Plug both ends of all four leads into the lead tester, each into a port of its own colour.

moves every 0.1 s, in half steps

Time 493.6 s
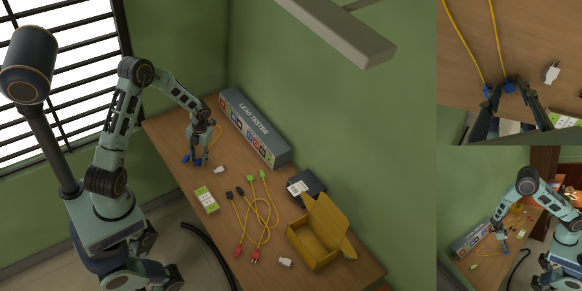C549 R486834520495600491590500455044e440697499

R500510500
R500508500
R500500500
hold
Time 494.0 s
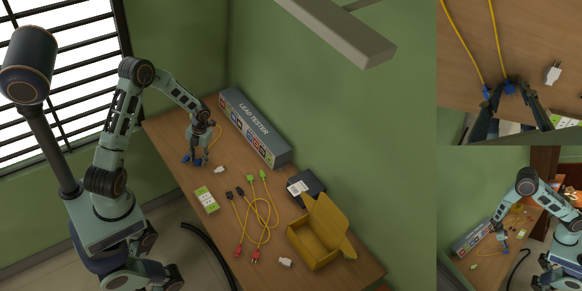C549 R486835520496600491590500455044e440697499

hold
hold
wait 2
R500500500500500502460
R500500500500500502460
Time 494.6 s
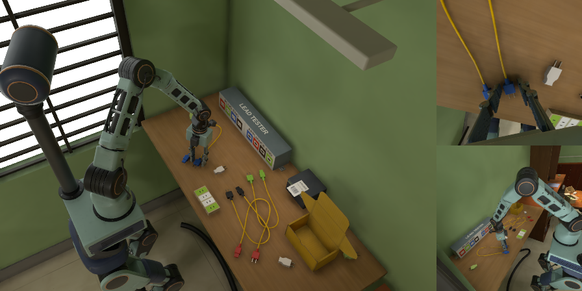C549 R486835520495599491589501455041e441697499

R500500500500500500460
R498500500500500500464
hold
R500500500
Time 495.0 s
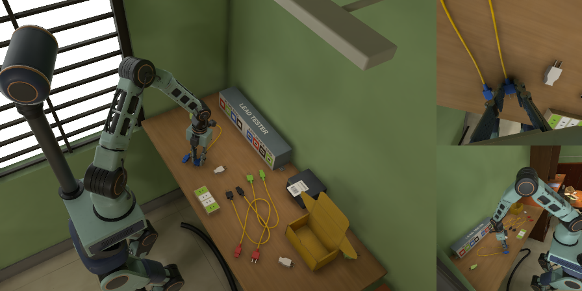C549 R486835520495599491590501455026e441697499

hold
hold
R500498500
R500488500500498500500
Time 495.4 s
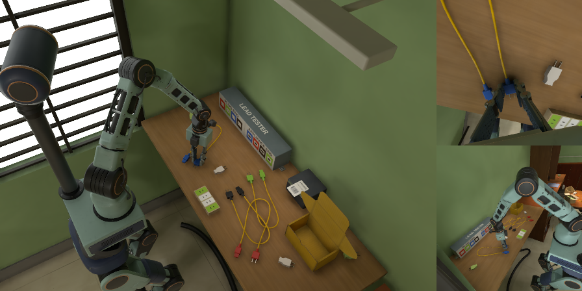C549 R486835520495599491590501456026e441697499

R500474500500494498500
R498452500498484498500
R494434499496470497500
R490420500495450495500
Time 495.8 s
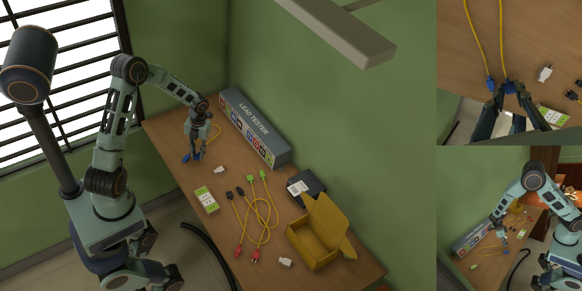C549 R485823520499599489596498472026e436691495

R486416502493436495500
R481420505490428496500
R480426511490426496500
R481432519490426498500
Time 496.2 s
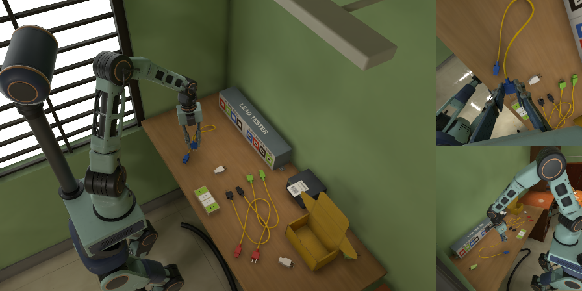C549 R481806521509599486597495526026e427682484

R483442528490426500500
R490452539489424502500
R496464548491424503500
R505480556495424505500
